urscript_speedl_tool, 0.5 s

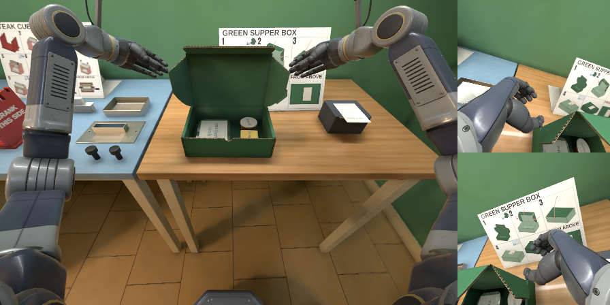R 199 204 568, -79 59 18, 32 13 94, 42, tips 15 18 124, 21 75 125, 4 75 125, -13 76 122, -28 78 109. L -199 203 568, 79 59 18, 32 -13 -94, 42, tips 15 -18 124, 21 -75 125, 4 -75 125, -12 -76 122, -27 -78 110. Base. Head 0 45. Camera 1270, 0 71 70, 100 0 0

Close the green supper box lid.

speedl(in_tool([0.002, -0.036, 0.011, 0.01, 0.00, 0.00]), a=5) # right
rq_move(142) # right
set_thumb([0.000, 0.000, 0.000]) # right
set_index([0.000, 0.000, 0.000]) # right
set_middle([0.000, 0.000, 0.000]) # right
set_ring([0.000, 0.000, 0.000]) # right
set_little([0.000, 0.000, 0.000]) # right
speedl(in_tool([0.002, 0.036, 0.011, -0.01, 0.00, 0.00]), a=5) # left
rq_move(142) # left
set_thumb([0.000, 0.000, 0.000]) # left
set_index([0.000, 0.000, 0.000]) # left
set_middle([0.000, 0.000, 0.000]) # left
set_ring([0.000, 0.000, 0.000]) # left
set_little([0.000, 0.000, 0.000]) # left
set_base([0.000, 0.000, 0.000])
set_head([0.00, 0.00])
